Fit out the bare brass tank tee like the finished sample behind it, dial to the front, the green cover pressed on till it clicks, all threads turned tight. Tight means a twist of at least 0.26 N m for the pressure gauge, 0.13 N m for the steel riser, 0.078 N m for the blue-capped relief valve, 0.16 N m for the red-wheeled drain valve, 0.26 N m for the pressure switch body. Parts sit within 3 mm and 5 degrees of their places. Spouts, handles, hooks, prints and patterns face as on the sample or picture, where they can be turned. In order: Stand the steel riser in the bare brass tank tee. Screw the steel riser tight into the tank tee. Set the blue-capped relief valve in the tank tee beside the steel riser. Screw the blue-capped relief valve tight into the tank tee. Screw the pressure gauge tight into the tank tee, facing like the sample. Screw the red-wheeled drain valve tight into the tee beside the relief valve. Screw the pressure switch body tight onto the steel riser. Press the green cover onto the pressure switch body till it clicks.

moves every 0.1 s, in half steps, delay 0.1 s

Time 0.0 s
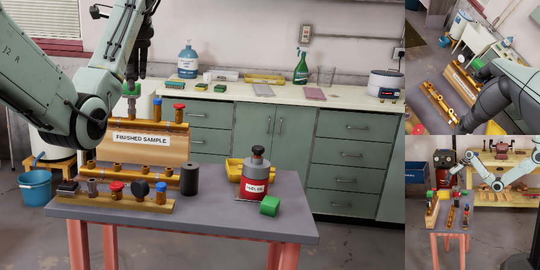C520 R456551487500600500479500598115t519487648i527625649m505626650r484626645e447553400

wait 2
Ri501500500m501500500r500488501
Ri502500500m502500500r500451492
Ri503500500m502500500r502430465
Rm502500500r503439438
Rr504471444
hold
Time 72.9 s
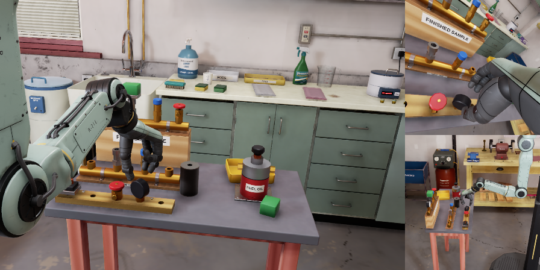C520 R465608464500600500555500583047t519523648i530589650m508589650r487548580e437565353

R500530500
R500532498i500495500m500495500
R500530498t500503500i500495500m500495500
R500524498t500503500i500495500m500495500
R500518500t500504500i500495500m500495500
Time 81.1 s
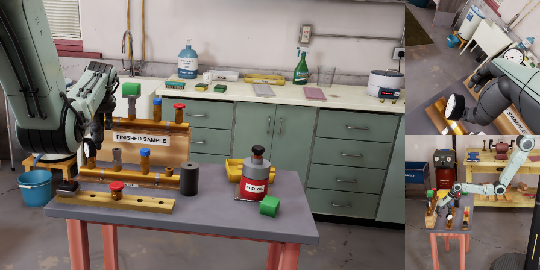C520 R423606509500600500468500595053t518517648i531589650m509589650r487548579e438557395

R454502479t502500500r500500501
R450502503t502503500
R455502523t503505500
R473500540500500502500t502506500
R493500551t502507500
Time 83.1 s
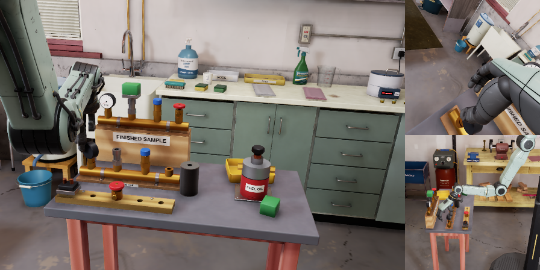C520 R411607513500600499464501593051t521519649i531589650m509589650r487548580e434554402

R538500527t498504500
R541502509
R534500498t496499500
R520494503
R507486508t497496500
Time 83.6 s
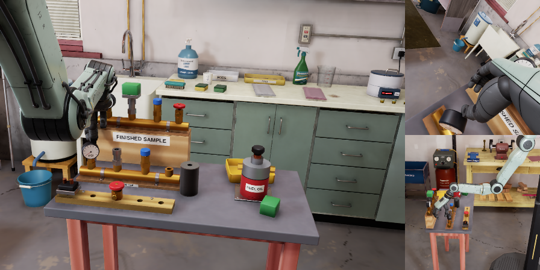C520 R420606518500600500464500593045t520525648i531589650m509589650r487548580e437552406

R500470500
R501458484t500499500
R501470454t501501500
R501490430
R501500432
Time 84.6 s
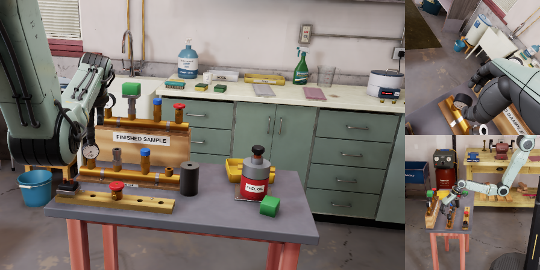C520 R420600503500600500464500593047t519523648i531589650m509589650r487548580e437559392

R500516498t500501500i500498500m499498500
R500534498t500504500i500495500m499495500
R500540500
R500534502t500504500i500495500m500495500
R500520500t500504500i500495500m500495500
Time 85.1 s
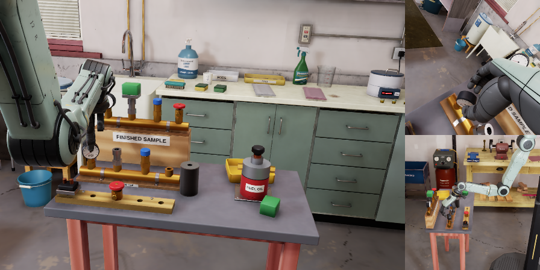C520 R420606503500600500464500593039t519526648i531585650m508584650r487548580e437559392

Ri500495500m500495500
Rt500504500i500495500m500495500
Rt500504500i500495500m500495500
Rt500504500i500495500m500495500
R500500500500502500500t500504500i500495500m500495500
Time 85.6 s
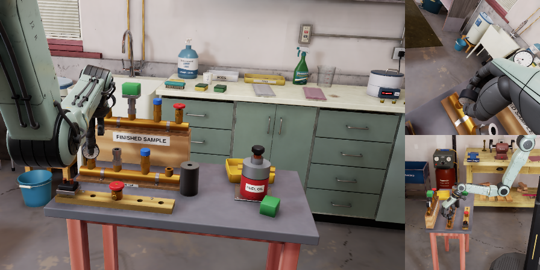C520 R420608503500600500464500593025t520532649i531576650m508576650r487548580e437559391

R500500500500508500500t500504500i500495500m501500500
R500500500500518500500t500504500i500497500m500501500
R500500498500534500500t501513497i499494498m500493497r500500498
R500502498500546500500t503527491i497487495m499485494r500500496
R500500500500552498500t506538484i496482492m499478490
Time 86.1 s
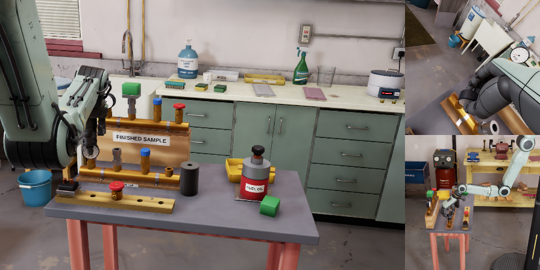C520 R420608503499600500483500599020t518536649i531573650m508576650r487549579e435560389

R500500500500554498500r500500496
R502500500500556498500t507537484i497481493m498477490r500500497
R502500500500556500500i498482493r500500497
R502500500500556500500r500500497
R502500500500552500500
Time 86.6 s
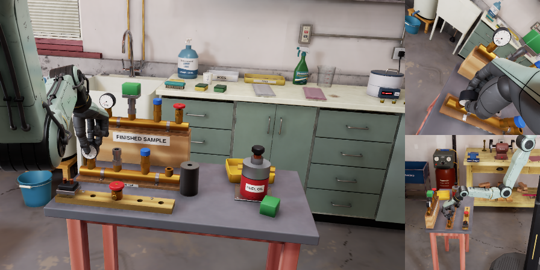C520 R420608504500600500533500594018t516537648i531571649m510576650r487549573e431559390

R502500498500534498500t511538484i497484494m497475488r500501497
hold
Rt515539484i497487495r500501497
hold
R500498498500500500500t516539484m494473487r500501498
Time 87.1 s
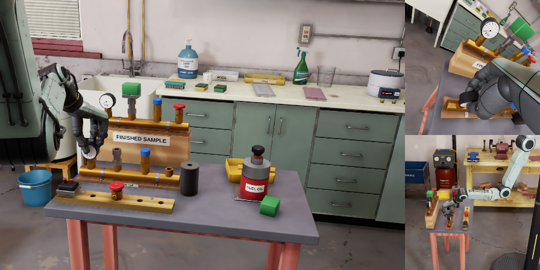C520 R420608504501600501551499586017t513536648i531568649m513577651r487550569e429558392

hold
Rt517539483r500502499
R500500500
R500500500500500500500t517540483m492473486
hold
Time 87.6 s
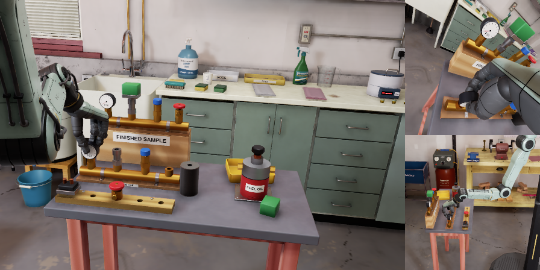C520 R420608504501600501550499587018t514536648i531569649m514576650r487552567e429559391

Rt519540483m493472486
Rm497474488
Rt522540482i498488495m497473486
hold
Rt522541482m499475488
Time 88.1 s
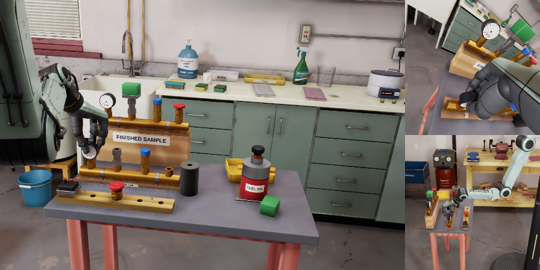C520 R420608504501600501548499588018t513536648i530568649m507578651r487552567e429559391

Rt520540483m499476488
R502500496498504500500t511520495i499494498m499487495
R502500496498502502500t500499500i500499500m500499500
R502500498498496502500i499500500m499500500
R502500496498488500500t500499500i500500499m499500500
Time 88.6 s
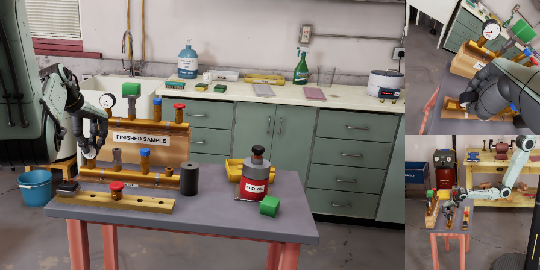C520 R420608504500600501546500589022t513534648i530570649m508579652r487552567e430559391

R502498496498482500500t501500500i500501500m499500500
R502496498500480500500t500499500m500501500
R502488498500486500500t501496500i500505500m500504499r500499501
R500478498500494500500t503494500i500511499m500507498r500498506
R498472500t505492500i500517499m500508498r500497508
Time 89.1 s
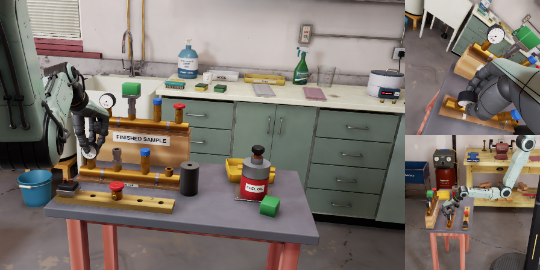C520 R420605503500600500534500594030t514530648i531576649m508583651r487551569e431559390

R498472500t504491500i500515500m500509499r500497508
R500474500t503493500i500509501m500505500r500499506
R500480500r500500504
R502488500r500500503
R500496500i500499500
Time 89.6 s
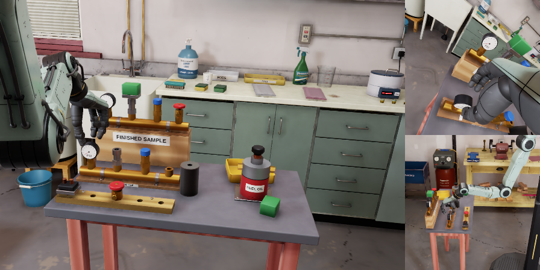C520 R420599503500600500534500594051t519521648i531591650m508591650r487548579e431559390

Rt501500500r500500501
hold
Rt500499500i500501500
R504490498500502500500t500496500i500505500m500504500
R508478493500506500500t500495500m500505500
R518482477500518500500i500504500
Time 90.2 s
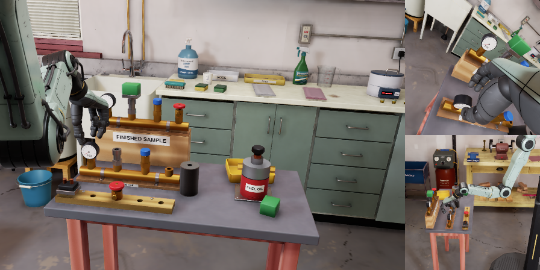C520 R420598503500600500535500594055t519519648i531593650m508593650r487548580e431559390

R533502456500532500500
R544516441500544500500
R552520434498550500500
R553522430498554500500
R553524430498556498500
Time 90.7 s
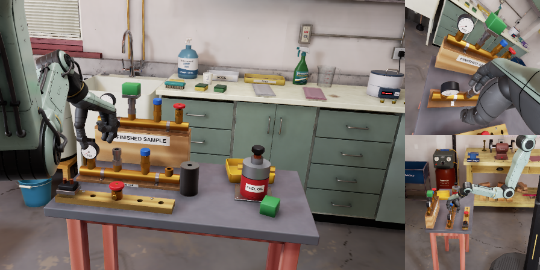C520 R431600489499600500566500575060t519516648i531596650m508596650r487548580e433562380

R553524430498554498500
R553522430500554498500
R552522434500552498500
R546520443498546498500
R533522458498532500500
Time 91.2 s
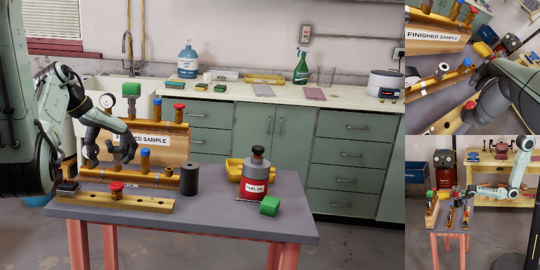C520 R445606471500600501594500534060t519516648i531596650m508596650r487548580e435564372

R516526477498518500500
R507522491
R502510498498502498500
R500502500
hold
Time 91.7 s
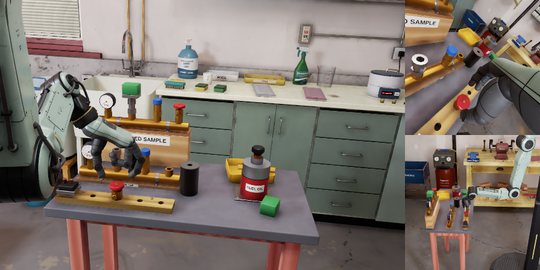C520 R449610466500600500597500522060t519516648i531596650m508596650r487548580e435564371

Rt500502500
R500506500t500505500i500496500m500496500
R500516500t500506500i500495500m500495500
R500524498i500495500m500495500
R500528498t500503500i500495500m500495500
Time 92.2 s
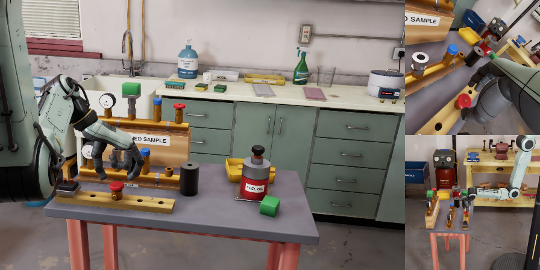C520 R449613466500600500597500523051t519522648i531591650m508592650r487548580e435564371

R500528500t500503500i500495500m500495500
R500524500t500503500i500495500m500495500
R500518500t500503500i500495500m500495500
R500512500t500503500i500495500m501495500
Rt500503500i500495500m501495500
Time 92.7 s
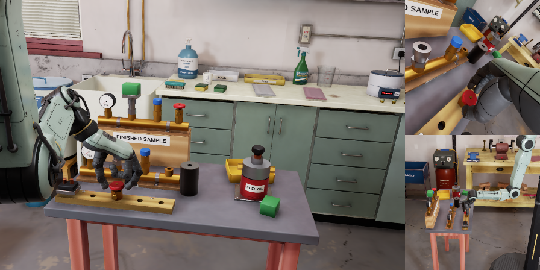C520 R449619466500600500597500522039t519525648i531583650m508583650r487548580e435564370

R500502500500502500500t500499500i500495500m500495500
Rt500501500i500499500m500499500
Rt501516497i499493498m499493497r500500498
Rt503533491i498487496m499487494r500500496
Rt504541486i498482494m499483492
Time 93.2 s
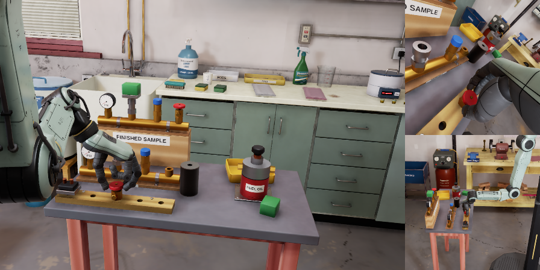C520 R449620466500600500598500522034t519527648i531581650m508580649r487548578e435564371

Rt504538487r500500496
Rt504539487i498480494m500482493r500500497
R500496500r500500497
R500494500t504539486r500501497
R500492500500494500500
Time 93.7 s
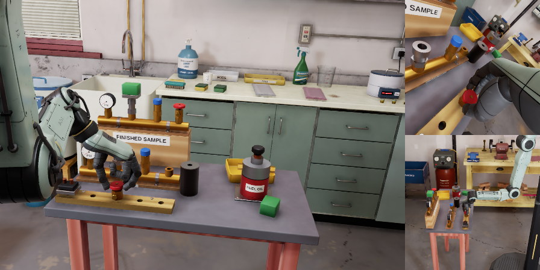C520 R449619466500600500598500522033t520529648i532580650m508580649r487549573e435564371

R500494500500484500500m499481493r500501497
R500496500500472500500
R500498500502458500500r500501497
R500498500502446500500
R500498500500438502500
